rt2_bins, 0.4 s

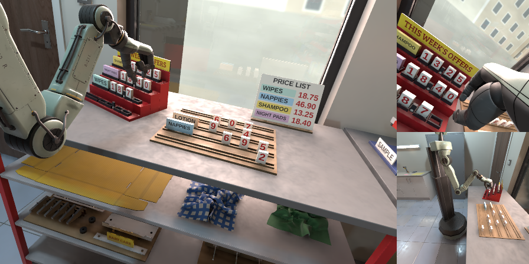R 515 294 1013, 24 12 -96, 91 33 27, 11, tips 20 35 149, 21 78 151, 8 52 90, -13 49 80. Base. Camera 173 -541 1269, 55 70 -46, 82 -56 14

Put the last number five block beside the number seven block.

0 162 63 134 128 125 140 230 128 128 128 128 128 127 128 128 128 128 128 128 128 128 128
